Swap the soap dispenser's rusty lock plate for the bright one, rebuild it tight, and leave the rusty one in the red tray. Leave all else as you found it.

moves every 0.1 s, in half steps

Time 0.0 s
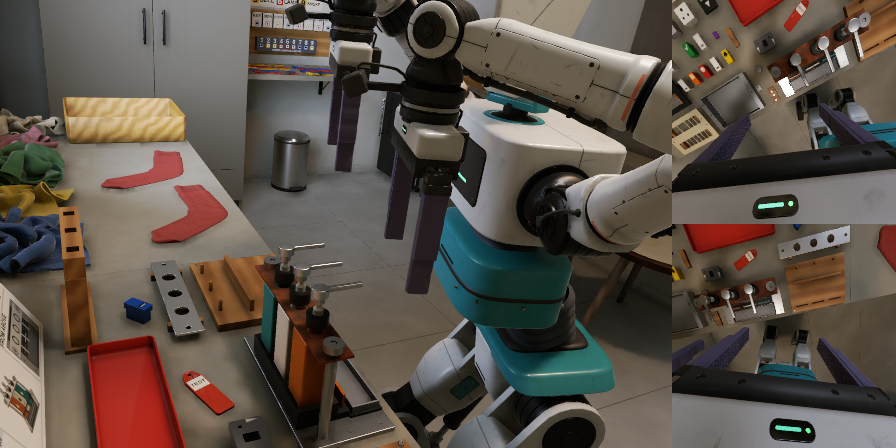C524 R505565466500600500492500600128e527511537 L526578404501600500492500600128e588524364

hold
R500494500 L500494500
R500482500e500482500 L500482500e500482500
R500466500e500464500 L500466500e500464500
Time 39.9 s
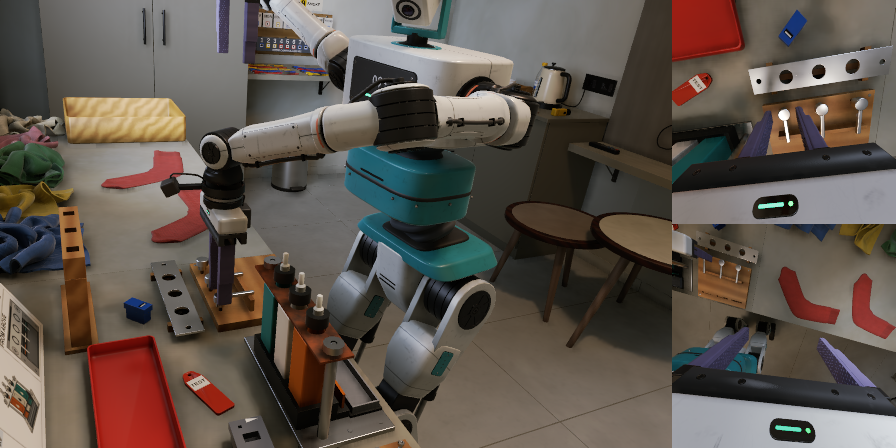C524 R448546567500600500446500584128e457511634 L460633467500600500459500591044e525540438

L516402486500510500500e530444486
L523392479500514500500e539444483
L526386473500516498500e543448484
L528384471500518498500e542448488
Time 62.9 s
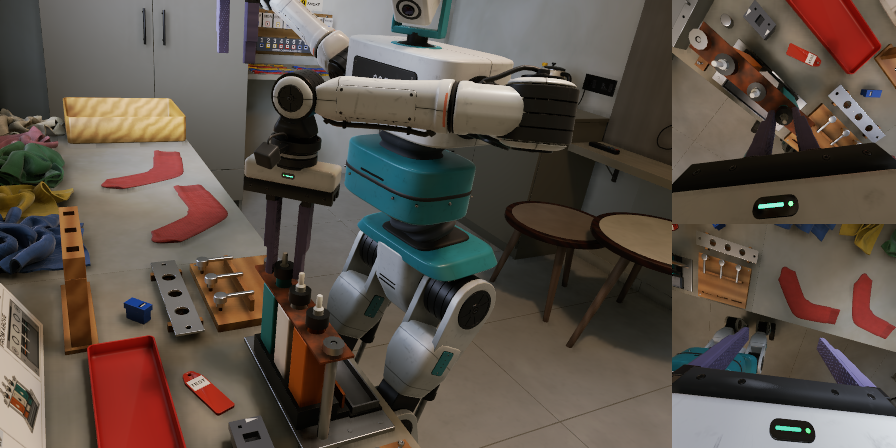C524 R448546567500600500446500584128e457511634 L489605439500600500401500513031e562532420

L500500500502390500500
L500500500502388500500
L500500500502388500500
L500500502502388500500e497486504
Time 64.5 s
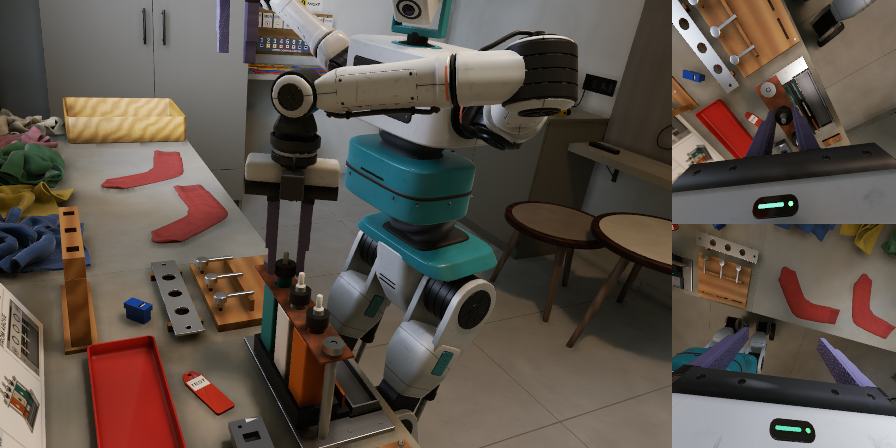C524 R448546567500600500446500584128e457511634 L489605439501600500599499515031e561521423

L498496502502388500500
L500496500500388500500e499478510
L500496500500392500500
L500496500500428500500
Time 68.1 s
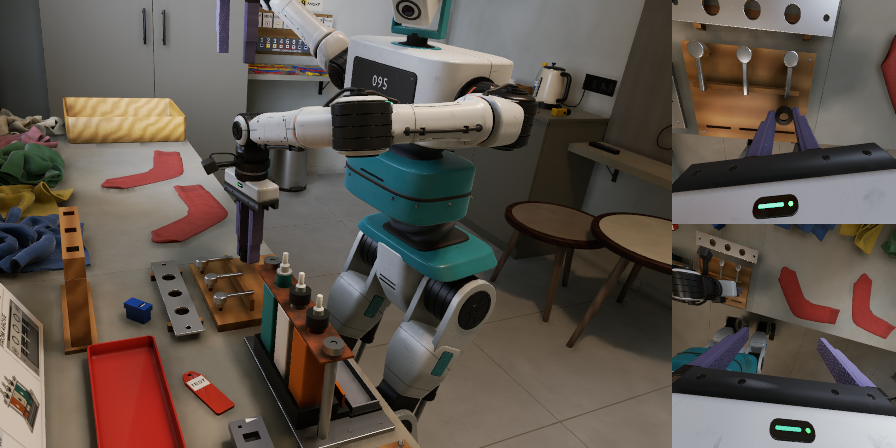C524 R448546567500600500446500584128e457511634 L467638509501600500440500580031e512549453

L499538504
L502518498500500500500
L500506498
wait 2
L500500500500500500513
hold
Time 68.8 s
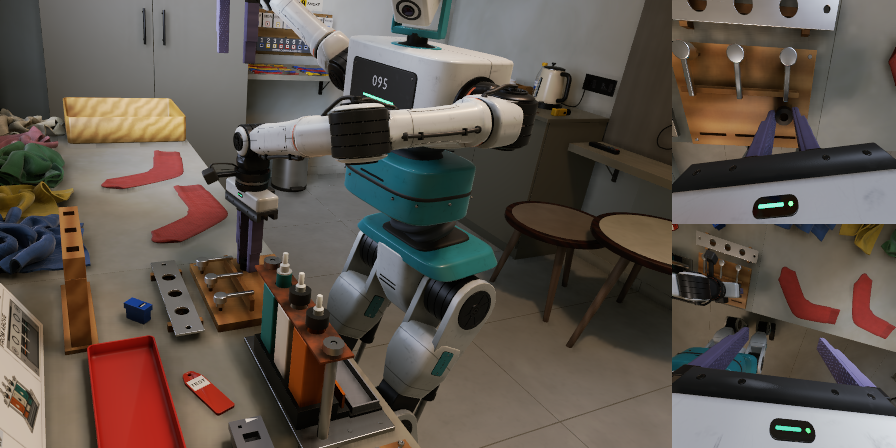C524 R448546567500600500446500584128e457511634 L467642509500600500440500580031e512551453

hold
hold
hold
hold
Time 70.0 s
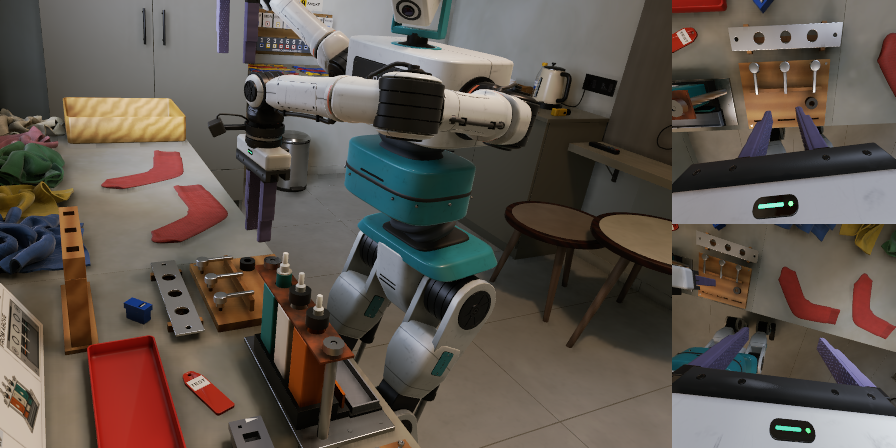C524 R448546567500600500446500584128e457511634 L474612489499600501450499586044e525537438

L532412410498516498500e573456453
L533412408500514498500
L533420404498514498500
L536434398498516498500
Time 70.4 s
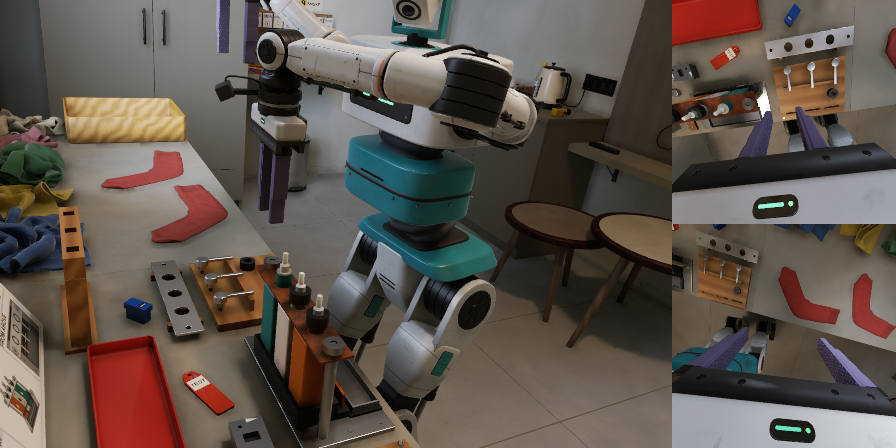C524 R448546567500600500446500584128e457511634 L481594468500600500460500592044e542529428

L539452390498516498500
L542474383498516500500e579504470
L543492377498514500500e578510474
L543500377498514498500e571516479
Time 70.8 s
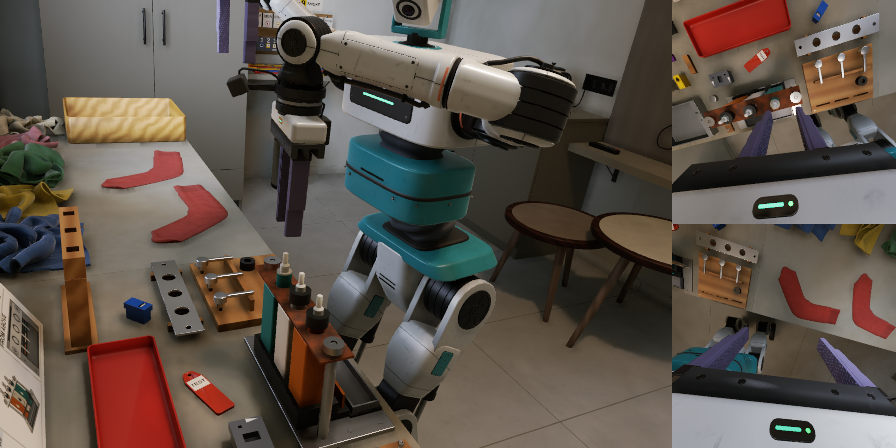C524 R448546567500600500446500584128e457511634 L490588441500600500471499596044e560530421

L539514390498516498500e556520485
L530538413498518500500
L517556446498518500500
L507568477498516500500
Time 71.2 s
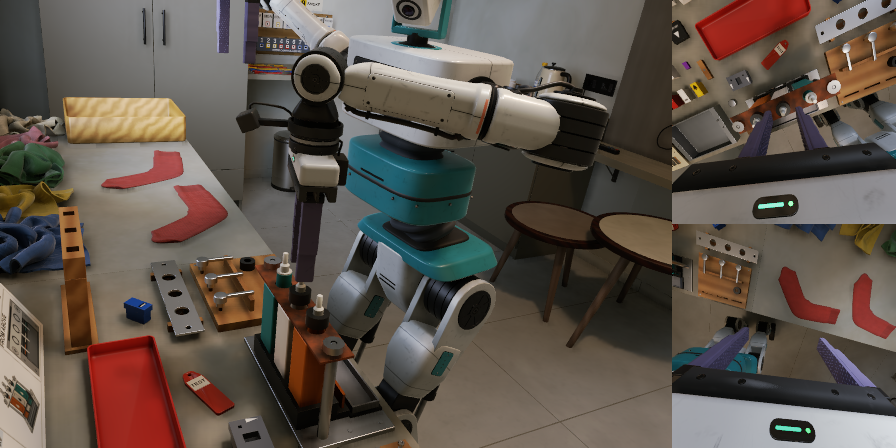C524 R448546567500600500446500584128e457511634 L496598425500600500484500599044e570536418

L501564496498512500500
L500548502
L500528502
L500510500500500500500
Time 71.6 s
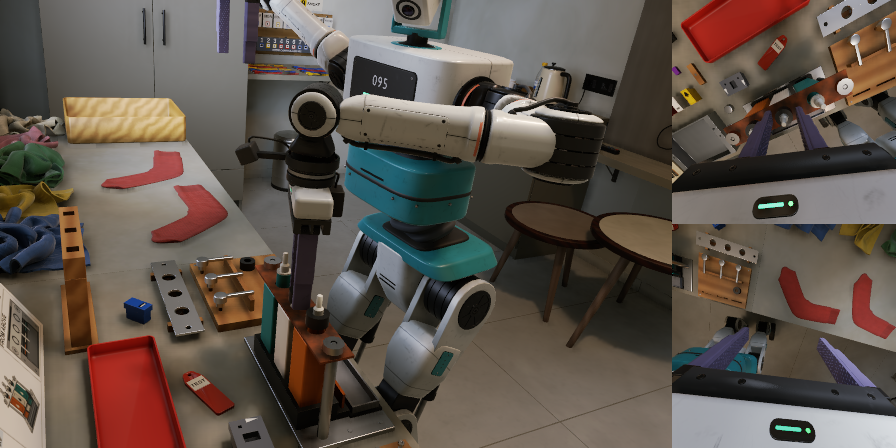C524 R448546567500600500446500584128e457511634 L496607425500600500488500599044e570540417

L500502500
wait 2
L500500500500500500460
L500500500500500500460
L500500500500500500460
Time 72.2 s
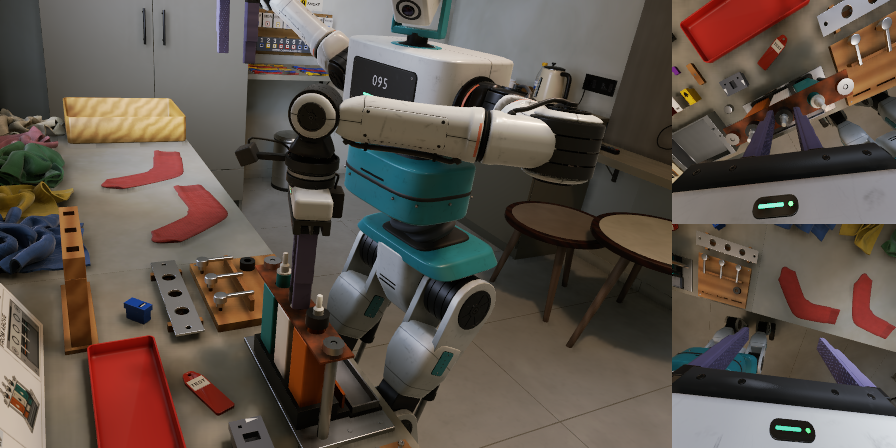C524 R448546567500600500446500584128e457511634 L496607425500600500488500599031e570540417

L500500500500500500464
hold
hold
L500500500500474500500
L500500500500426500500
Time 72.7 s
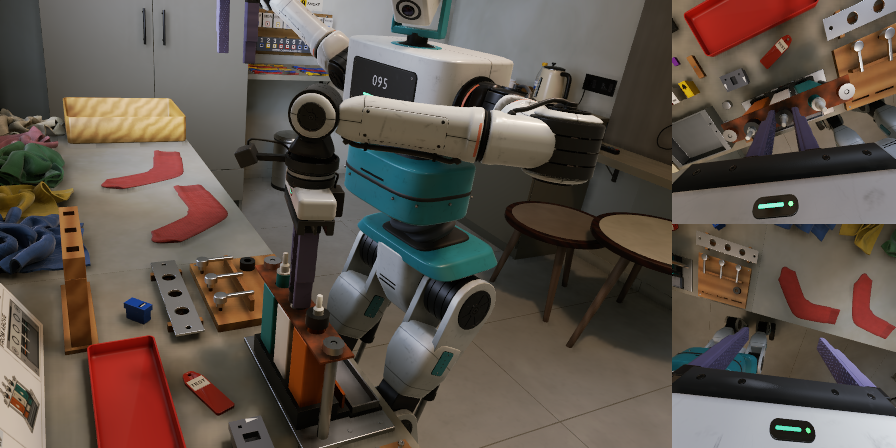C524 R448546567500600500446500584128e457511634 L496607425500600500473500596030e570540417

L500500500500394500500e502494500
L500500500500386500500
L500500500502384500500
L500500500502384502500e504494501
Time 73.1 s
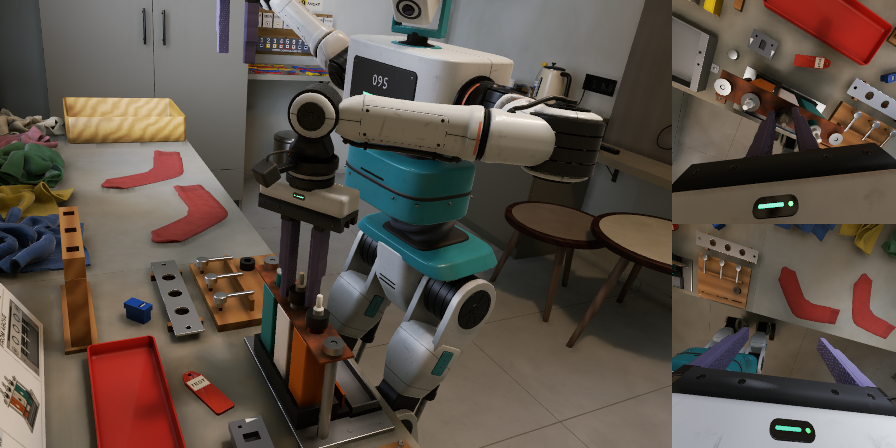C524 R448546567500600500446500584128e457511634 L496607425501600500409500540030e570539417

L500500500500384502500
L500500502500384500500
L498500500502386500500
L498500500502386502500e504494501
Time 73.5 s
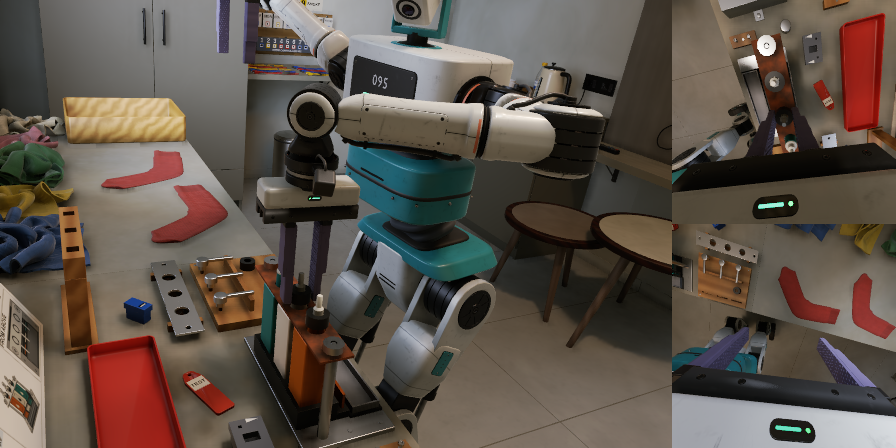C524 R448546567500600500446500584128e457511634 L496607425501600500411501455030e570539418

L500500502500384502500
L498500502500384502500
L498500500500384502500e504494501
L498500500500384502500
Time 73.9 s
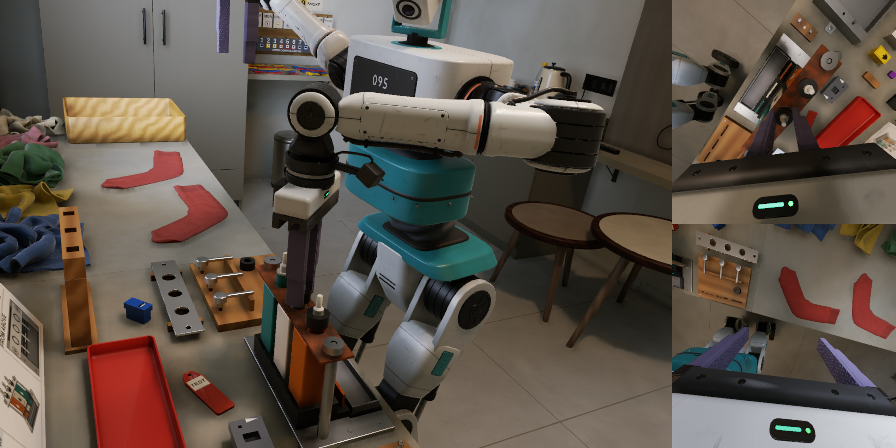C524 R448546567500600500446500584128e457511634 L496607425501600500479500402030e570537418

L498500500500384502500
L498500500500384502500e506492501
L498500500500384502500
L498500500500384502500
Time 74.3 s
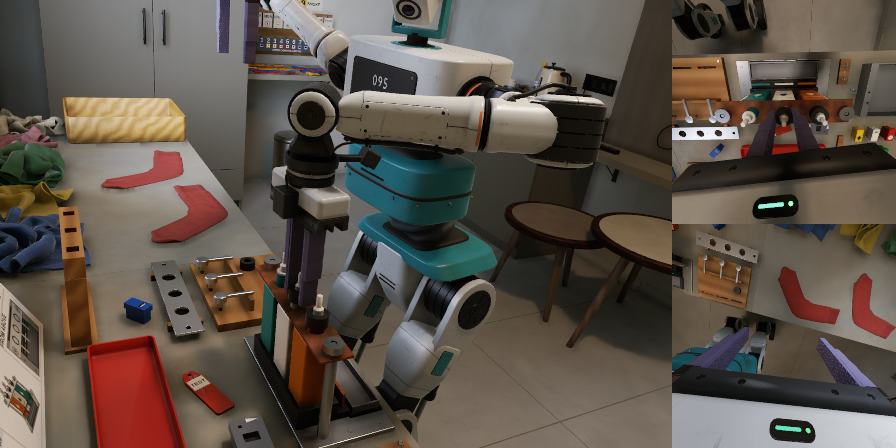C524 R448546567500600500446500584128e457511634 L496606425501600500562500422030e570536418

L498500500500386502500
L498500500500386502500e500490502
L498500500500384502500
L498500498500384500500
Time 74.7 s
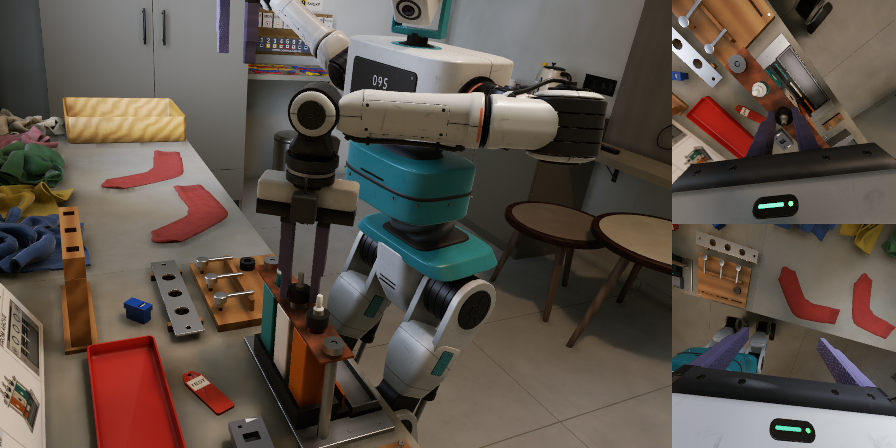C524 R448546567500600500446500584128e457511634 L496606425500600500600500499030e570534418

L500500498500384500500
L500500500500384502500
L500500500500384502500e500490502
L500500500500384500500
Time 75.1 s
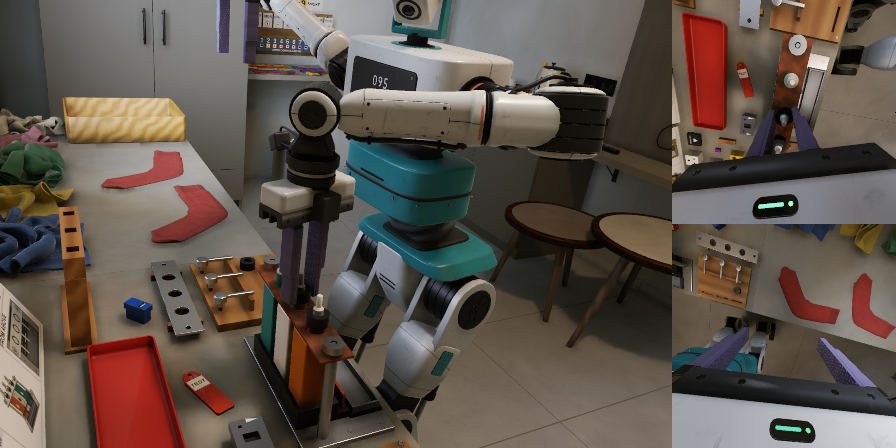C524 R448546567500600500446500584128e457511634 L496606425500600500564500577030e570533418

L500500500500410500500
L500500500500458500500
hold
hold
L500500500500500500511
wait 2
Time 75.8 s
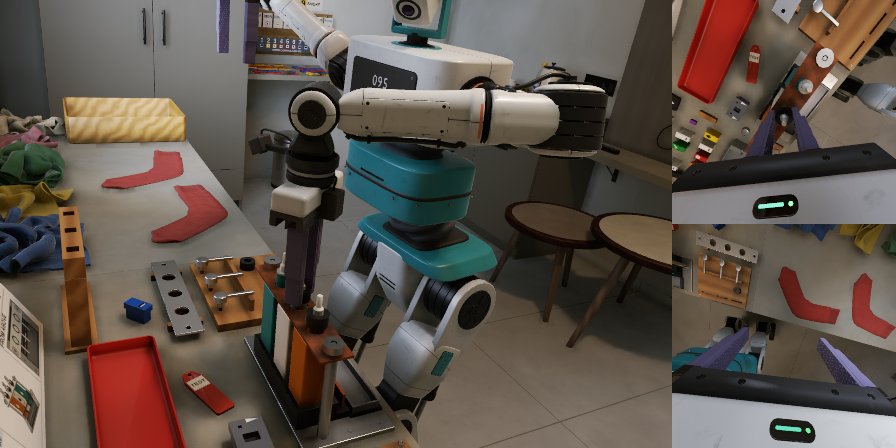C524 R448546567500600500446500584128e457511634 L496606425500600500539500592030e570533419

hold
hold
hold
L500500500500508500500
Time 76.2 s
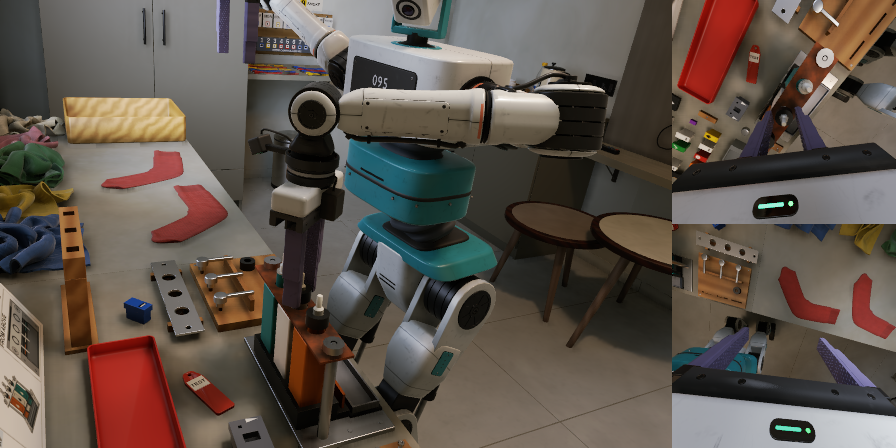C524 R448546567500600500446500584128e457511634 L496606425500600500539500592041e570533419

L500500500500548500500
L500500500500590500500
L500500500500608500500
L500500500500610500500e500500500
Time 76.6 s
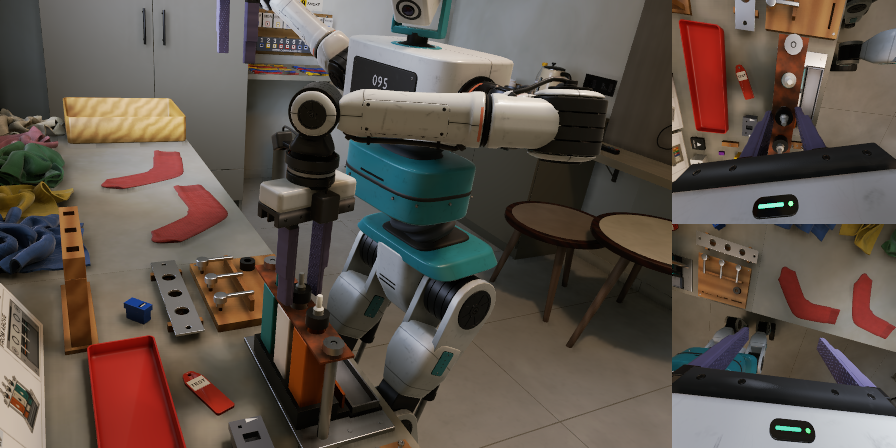C524 R448546567500600500446500584128e457511634 L495606425500600500583500556041e570534418

L500500498498610500500
L500500500498612500500
L500500500500612500500
L500500500500612500500
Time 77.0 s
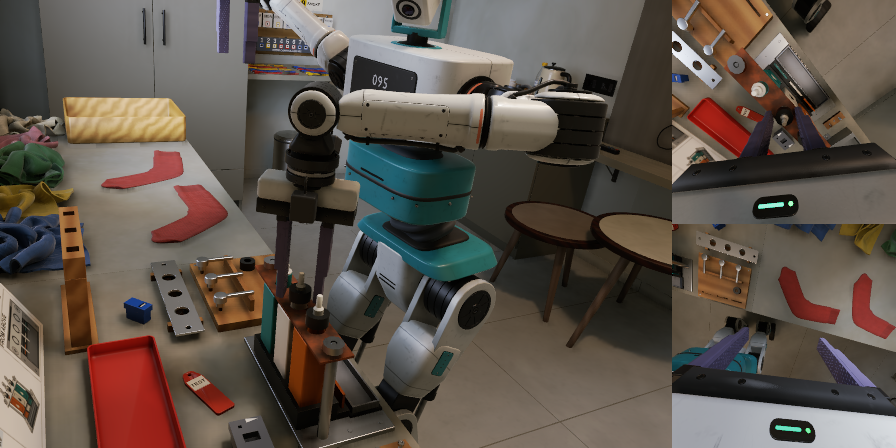C524 R448546567500600500446500584128e457511634 L496606425500600500597500475041e570535418

L500500500500612500500e500500500
L500500500500612500500
L498500500500612500500
L500502500500610500500
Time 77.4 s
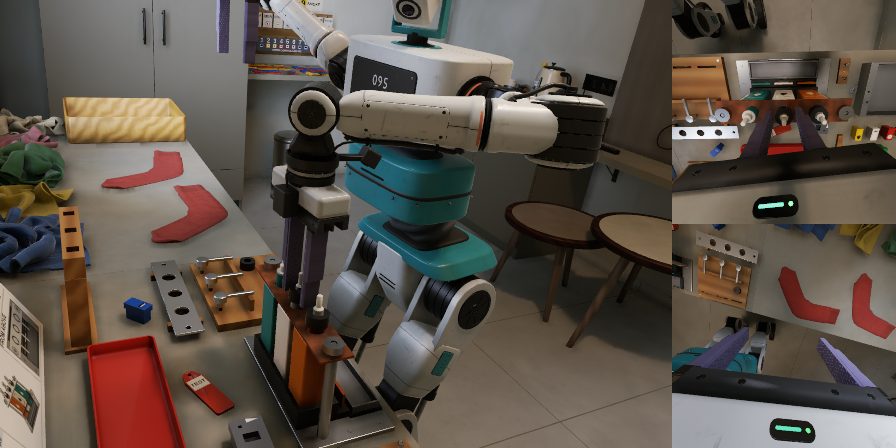C524 R448546567500600500446500584128e457511634 L495606425500600500544500410041e570536418

L500500500500610500500
L500500500500612500500e502500500
L500500500500612500500
L500500500500612500500
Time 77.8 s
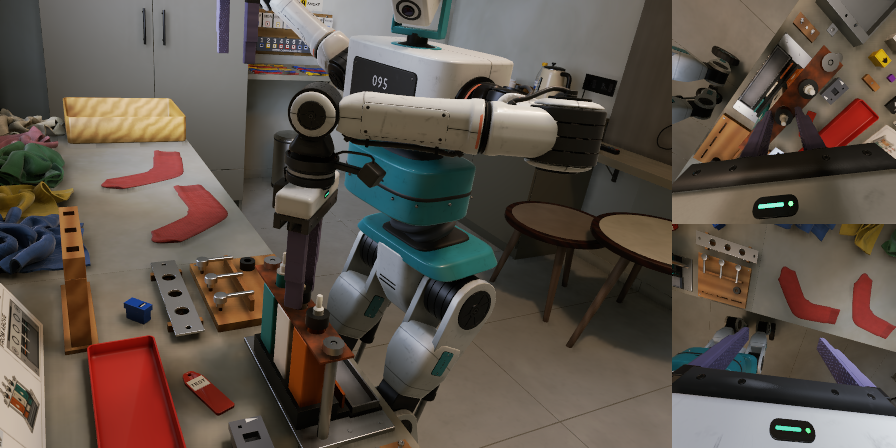C524 R448546567500600500446500584128e457511634 L495606425500600500461500408041e570537418

L500500500498612500500
L500500500498610500500e500498500
L500500500500610500500
L500500500500612500500
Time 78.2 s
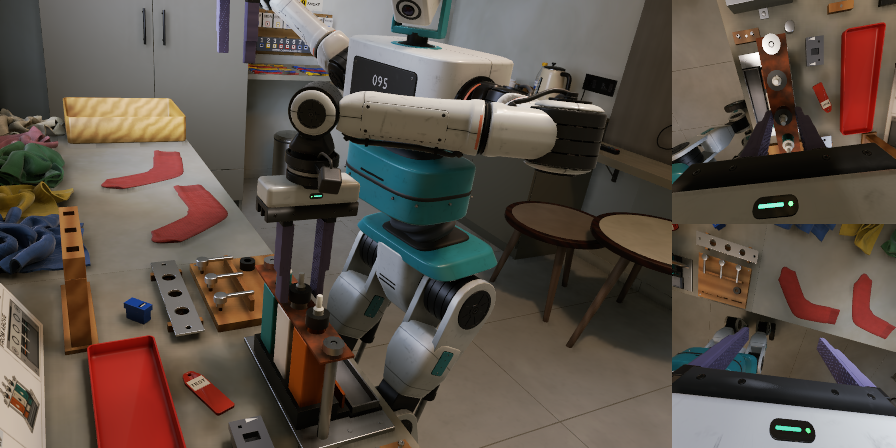C524 R448546567500600500446500584128e457511634 L495606425500600500405500469041e570538418

L500500498500612500500
L500500500500604500500
L500500500500564500500
hold
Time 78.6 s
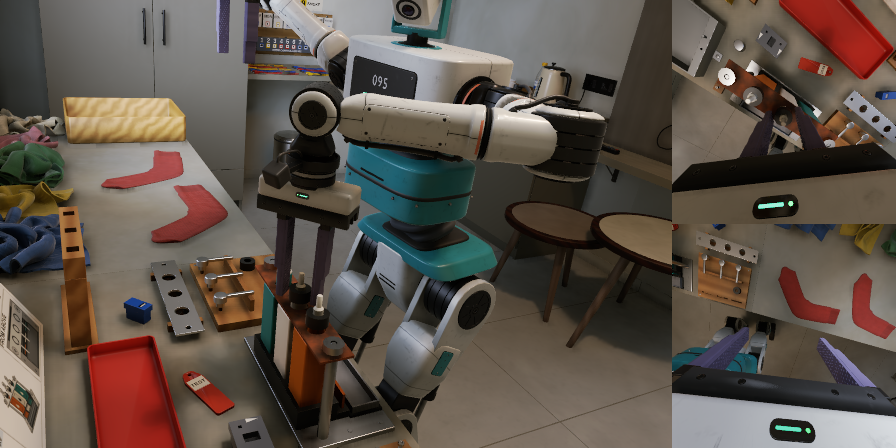C524 R448546567500600500446500584128e457511634 L495606425500600500407500538041e571539417

hold
L500500500500500500500
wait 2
L500500500500500500460
hold
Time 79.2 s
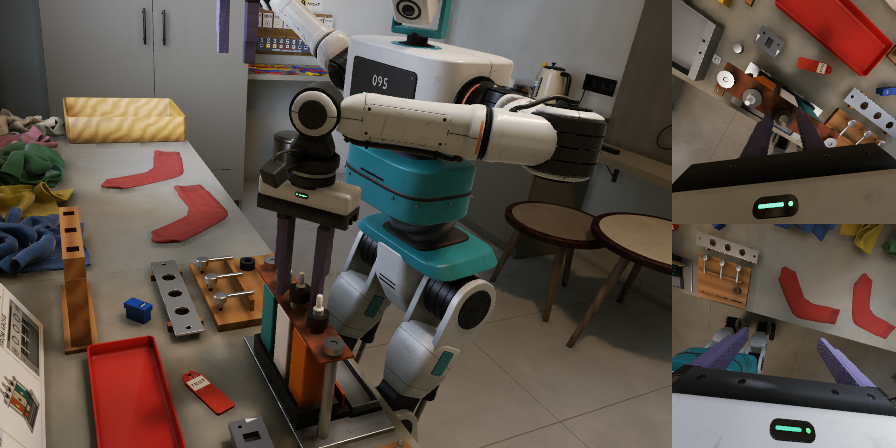C524 R448546567500600500446500584128e457511634 L495606425500600500408500539041e571539417

hold
hold
hold
hold
L500500500500492500500
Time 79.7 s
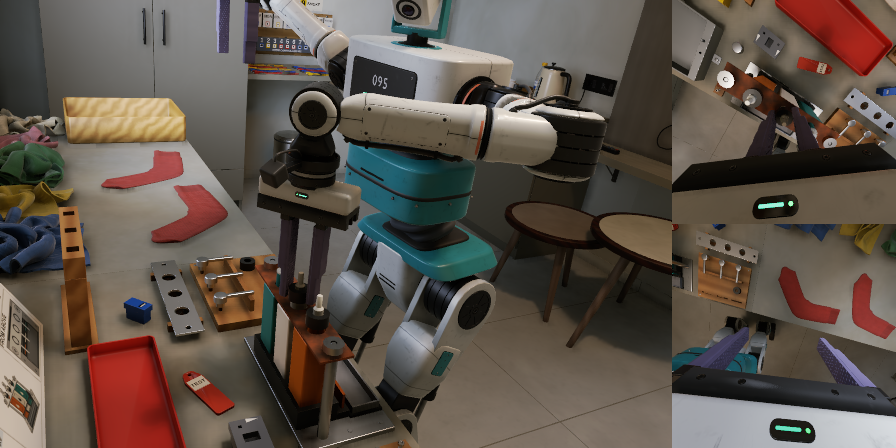C524 R448546567500600500446500584128e457511634 L495606425500600500408500539030e571539417

L500500500500452500500e496492501
L500500500500410500500
L500500500500392500500
L500500500500388500500
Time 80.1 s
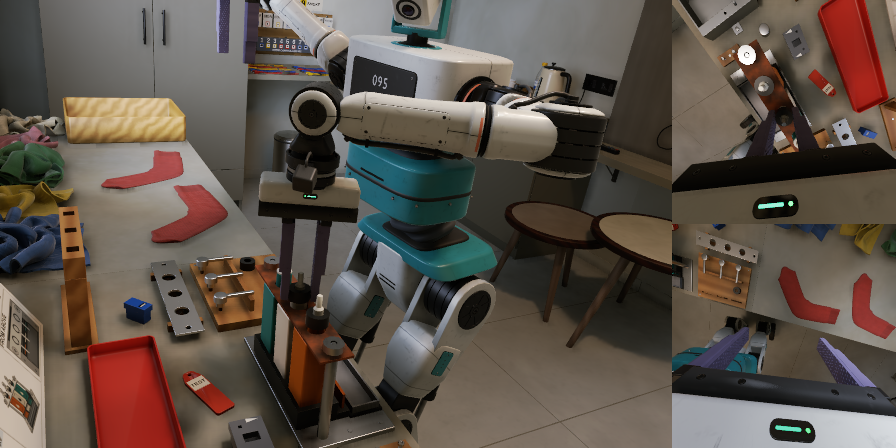C524 R448546567500600500446500584128e457511634 L495606425500600500400500494030e570538418

L500500502502388500500e498490502
L500500502502388500500
L500500502502388500500
L500500502502388502500
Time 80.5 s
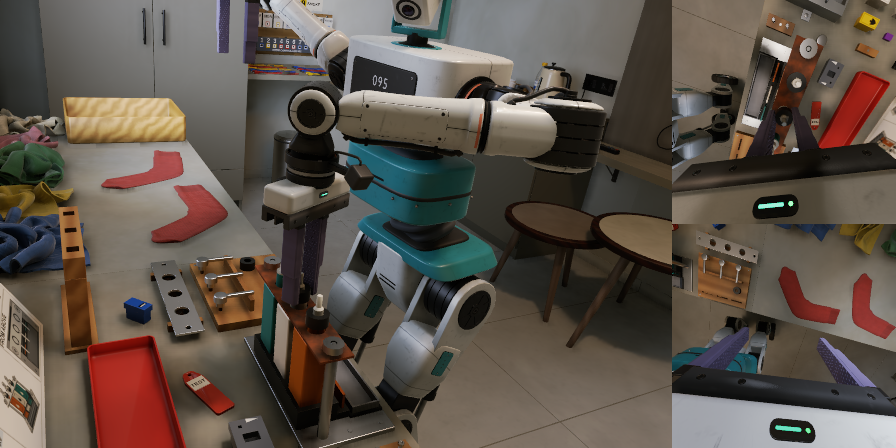C524 R448546567500600500446500584128e457511634 L496606425501600499449500414030e570537418

L500500502502388502500
L498500500502388502500e504494501
L498500500502388500500
L498500500502388500500
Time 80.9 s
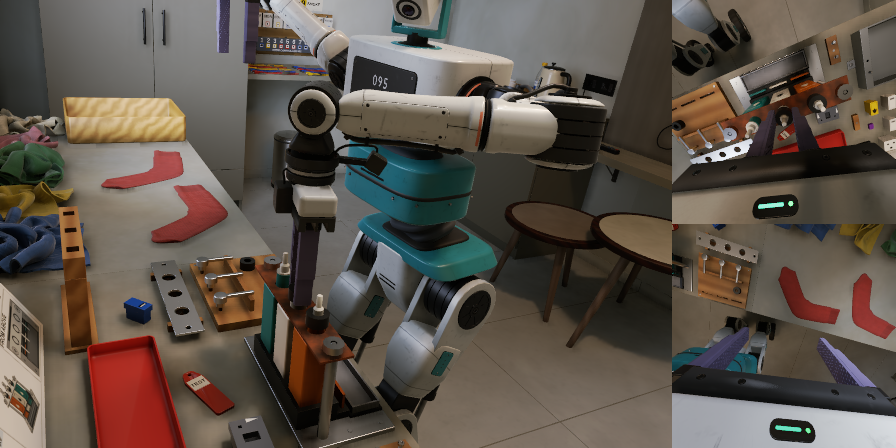C524 R448546567500600500446500584128e457511634 L496606425501600500532499405030e570536418

L500500500500388502500
L500500500500388502500e506492501
L498500500500390502500
L498500500500390502500
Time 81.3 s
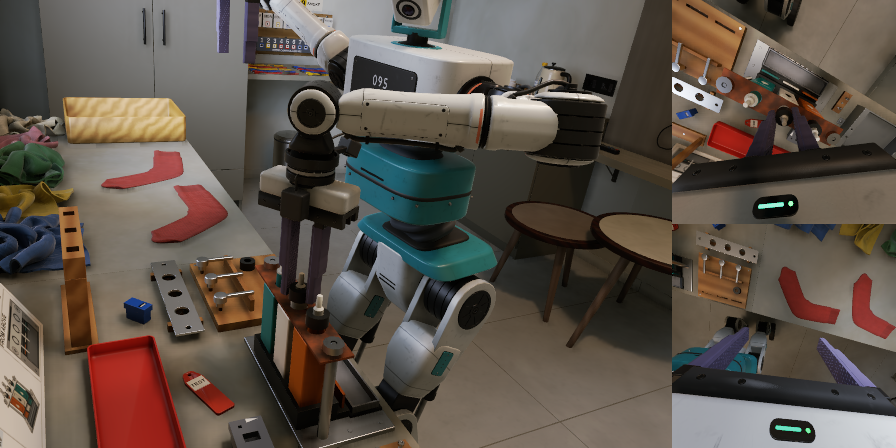C524 R448546567500600500446500584128e457511634 L496606425501600500592499461030e570535418

L498500500500388502500e506494501
L498500500500388502500
L498500500500388502500
L498500498500388502500e506492501
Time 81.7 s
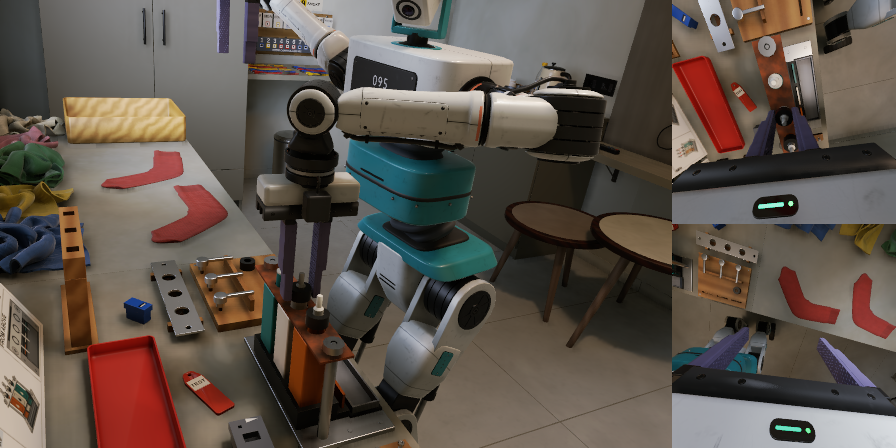C524 R448546567500600500446500584128e457511634 L496606425501600500594499535030e570534418

L498500498500388502500
L498500498498396502500
L500500498498436502500
L500500498498478502500
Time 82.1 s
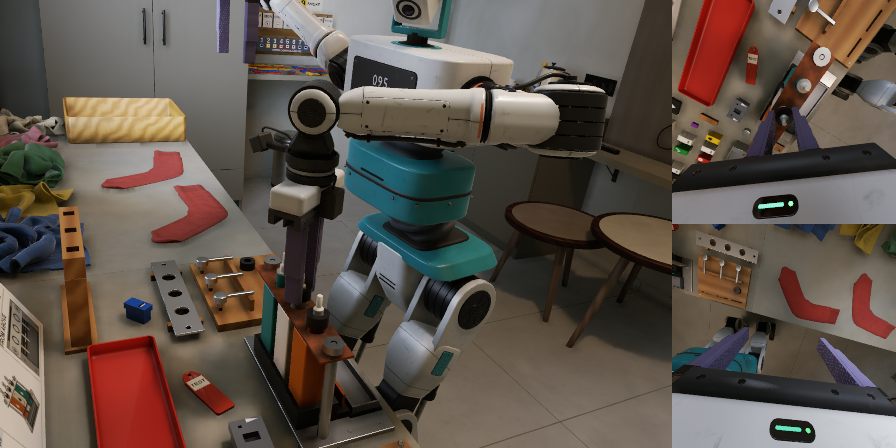C524 R448546567500600500446500584128e457511634 L496606425500600501540499592030e570533419

hold
hold
L498500500498500500511
hold
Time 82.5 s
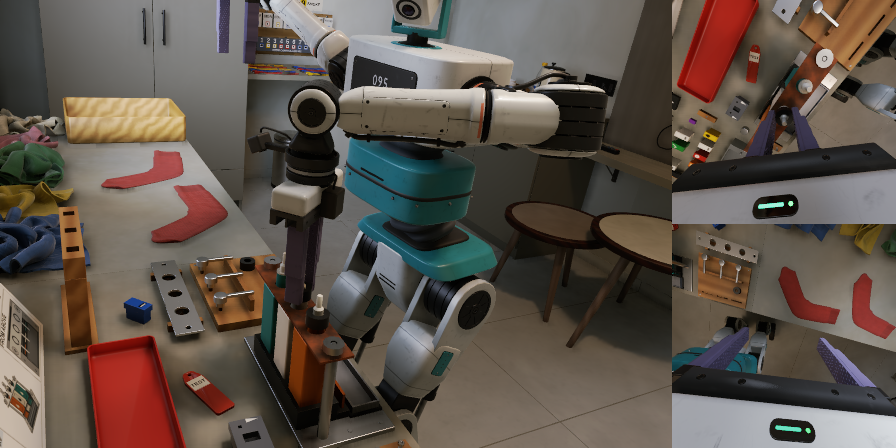C524 R448546567500600500446500584128e457511634 L496606425501600500538499592030e570533419

hold
hold
hold
hold
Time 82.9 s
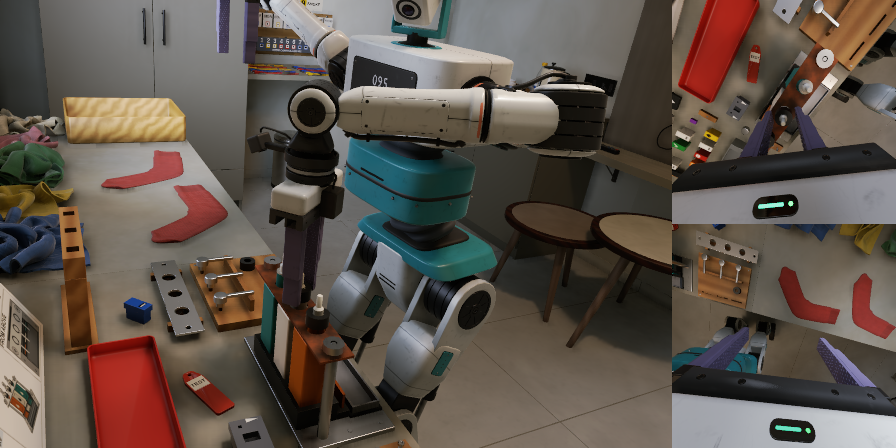C524 R448546567500600500446500584128e457511634 L495606425500600500538500592041e570533419

L500500500500508500500
L500500500500548500500
L500502500500590500500e500500500
L500502500500608500500
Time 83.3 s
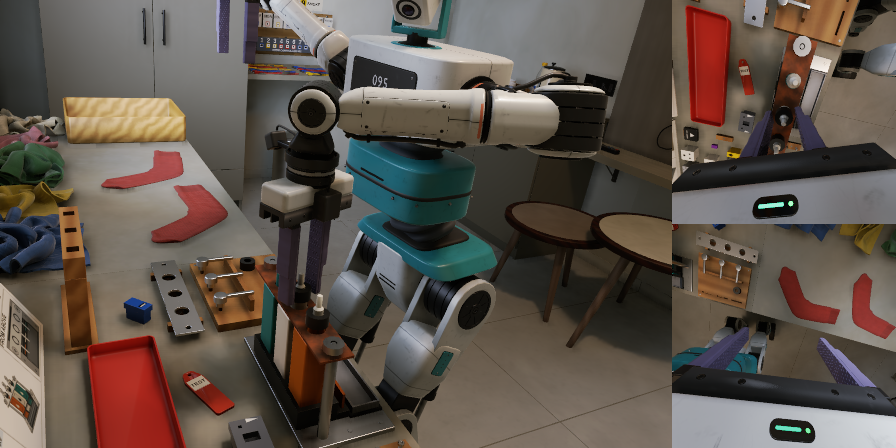C524 R448546567500600500446500584128e457511634 L495606425500600500576500566041e570533419

L500500500500610500500
L502500500500610500500
L500500500500612500500
L500500500500612500500e500502500
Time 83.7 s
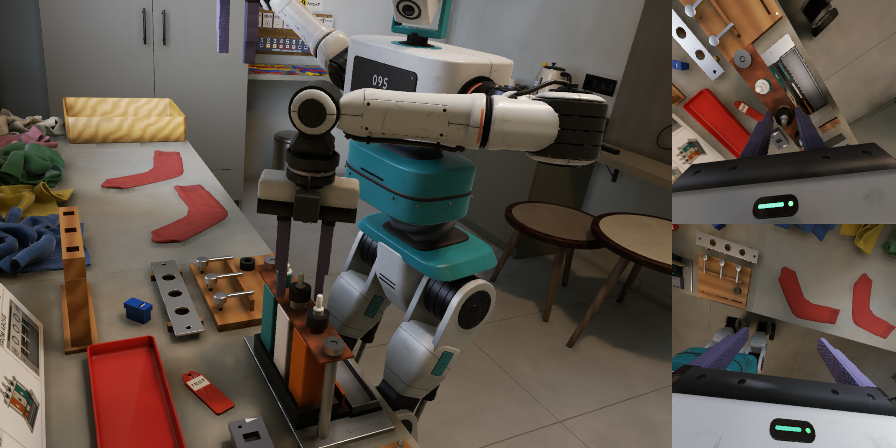C524 R448546567500600500446500584128e457511634 L496606425500600500600500497041e570535418

L500500500498612500500
L500498500498612500500
L500500500500612500500
L500500500500612500500
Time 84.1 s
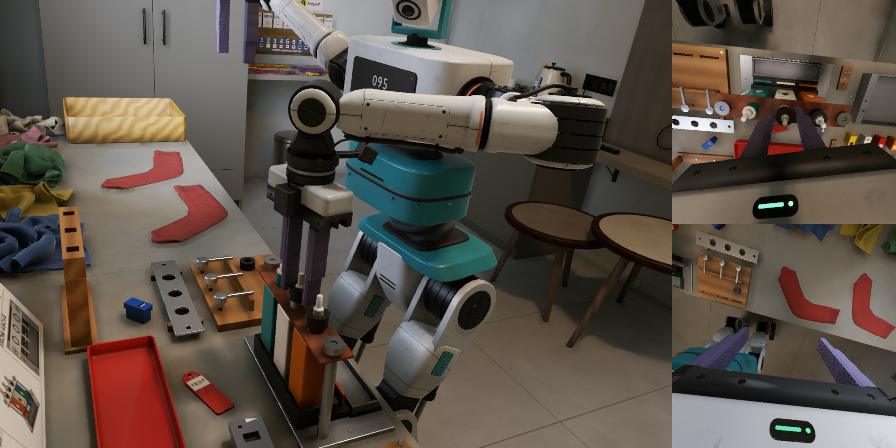C524 R448546567500600500446500584128e457511634 L495606425500600500554500416041e570536418

L500500500500610500500e500498500
L500500500500610500500
L500500500500612500500
L502502500500612500500
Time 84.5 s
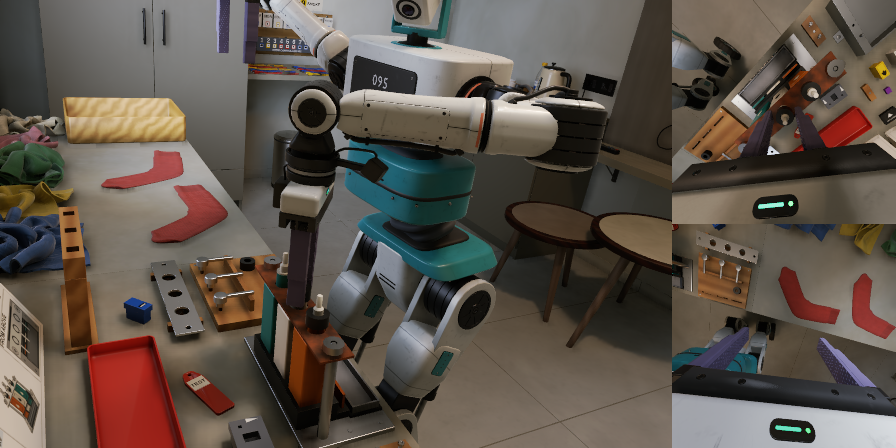C524 R448546567500600500446500584128e457511634 L496606425500600500472500404041e570537418

L500500498500612500500
L500500500500612500500e500500500
L500500500500610500500
L500500500498610500500
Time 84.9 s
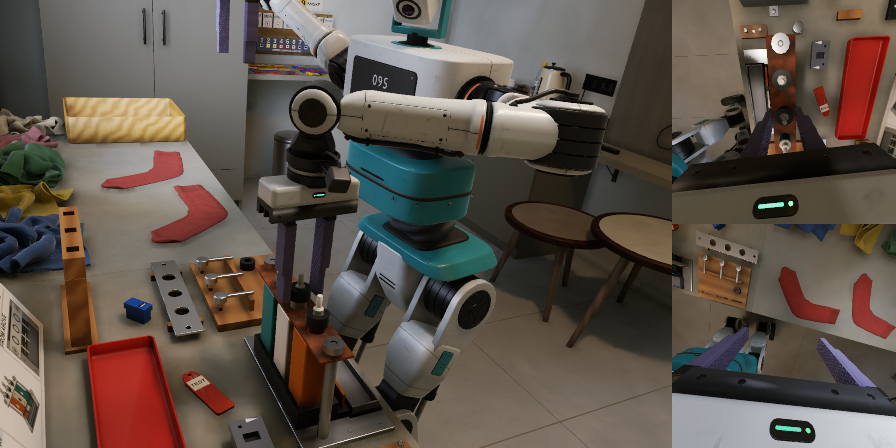C524 R448546567500600500446500584128e457511634 L496606425500600500409500458041e570537418

L500500500498612500500
L500500500500612500500
L500500500500604500500e502498500
L500500500500564500500
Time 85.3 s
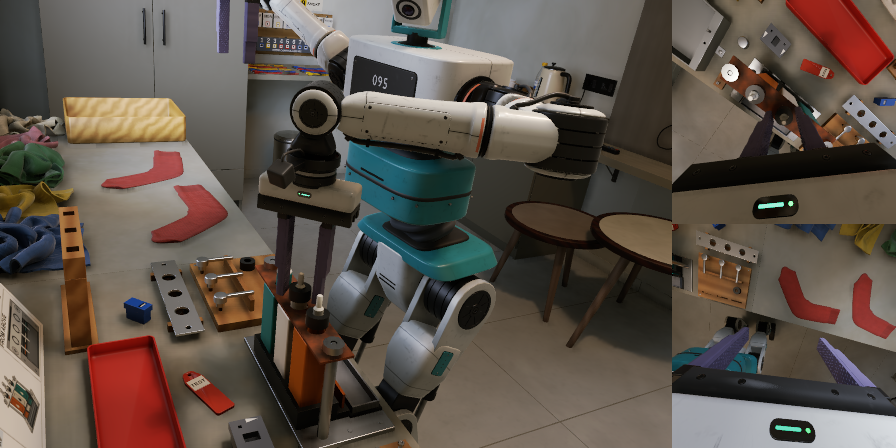C524 R448546567500600500446500584128e457511634 L496606425500600500406500535041e571538418

hold
L500500500
L500500500500500500500
hold
L500500500500500500460
hold
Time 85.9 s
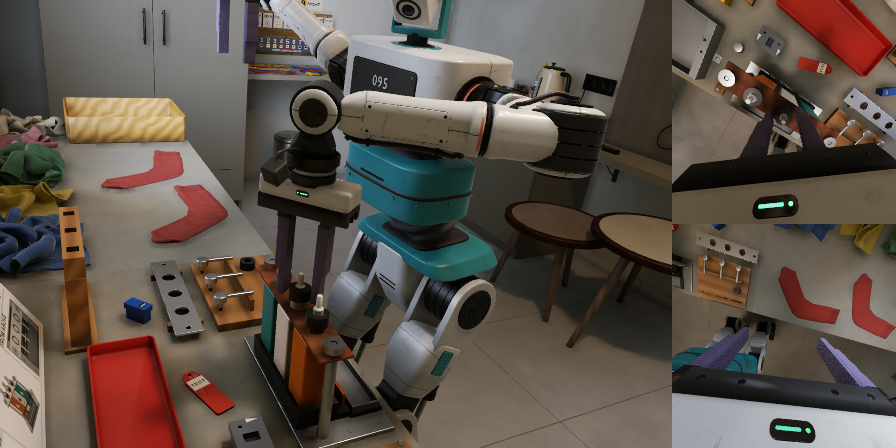C524 R448546567500600500446500584128e457511634 L496606425500600500408500538041e571538418

hold
hold
L500500500500492500500
L500500500500452500500
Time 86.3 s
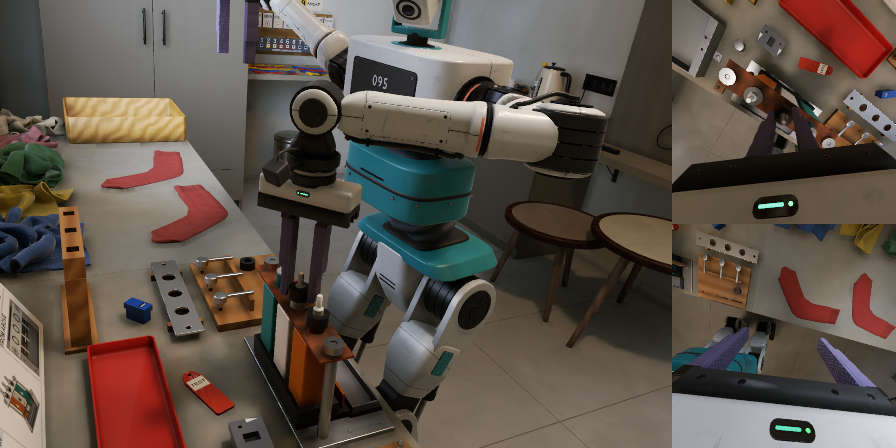C524 R448546567500600500446500584128e457511634 L496606425500600500405500531030e571538418

L500500498500410500500
L500500498500392500500
L500500500500390500500
L500500500500388500500e498490502
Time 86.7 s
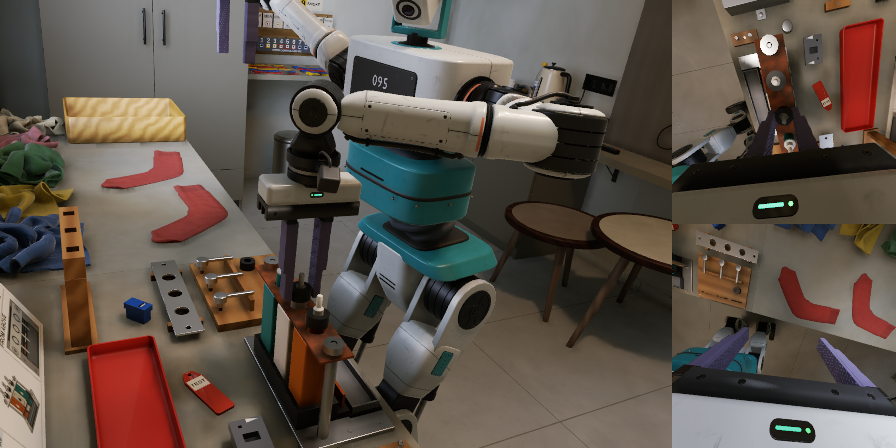C524 R448546567500600500446500584128e457511634 L496606425500600500412500452030e571538418

L500500500500388500500
L500500500502388500500
L500500500502388500500
L500500500502388500500e498490502
